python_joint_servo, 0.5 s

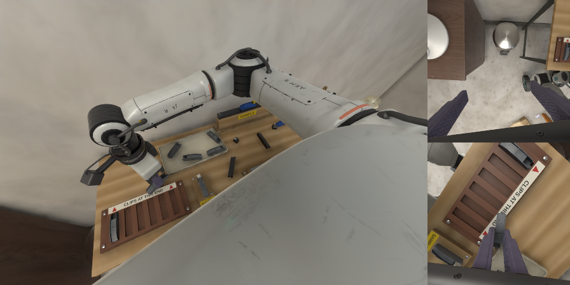R joints 86 13 -94 100 -95 86 -21, 392 4 869, 0 -1 -100, 95 30 0, 17. L joints 16 121 -4 99 122 -97 6, 323 493 1125, 0 0 -100, 0 -100 0, 128. Torso joints 353. Base. Head -35 52. Camera 132 -43 1315, 50 -35 -79, -57 -82 0
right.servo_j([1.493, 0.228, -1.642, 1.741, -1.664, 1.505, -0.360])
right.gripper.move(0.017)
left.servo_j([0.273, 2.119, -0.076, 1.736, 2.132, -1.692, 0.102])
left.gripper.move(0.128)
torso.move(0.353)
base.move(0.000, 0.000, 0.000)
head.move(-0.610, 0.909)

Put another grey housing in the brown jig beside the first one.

right.servo_j([1.484, -0.108, -1.665, 1.531, -1.657, 1.478, -1.163])
right.gripper.move(0.000)
left.servo_j([0.273, 2.119, -0.076, 1.736, 2.133, -1.693, 0.102])
